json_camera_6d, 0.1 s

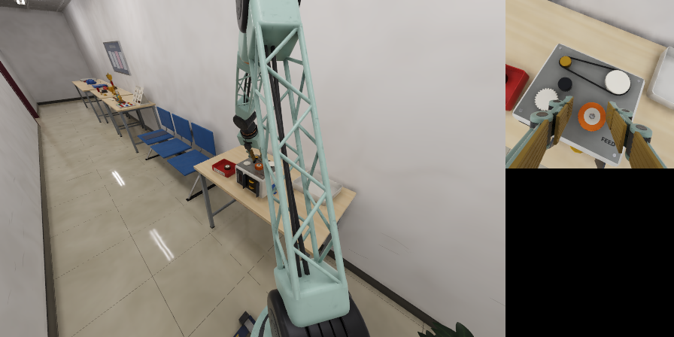R 33 -62 1092, 21 52 83, 89 25 -38, 60. Camera 806, 0 -83 -56
{"arm": {"position": [0.033, -0.062, 1.092], "rotation": [0.405, -0.819, 0.406, 0.890, 0.252, -0.379], "gripper": 0.060}}

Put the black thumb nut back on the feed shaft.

{"arm": {"position": [0.030, -0.074, 1.099], "rotation": [0.391, -0.784, 0.482, 0.906, 0.235, -0.352], "gripper": 0.060}}
